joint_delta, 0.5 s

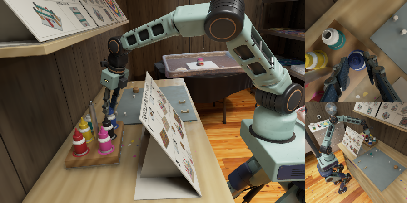R joints -29 40 -57 85 35 52 -3, 649 -129 984, 32 -19 -93, -50 -87 0, 32. Torso joints 277. Base. Camera 432 651 1342, 4 -92 -40, -100 -1 -7

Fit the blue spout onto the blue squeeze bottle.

R503523505515529476481491 B500500500
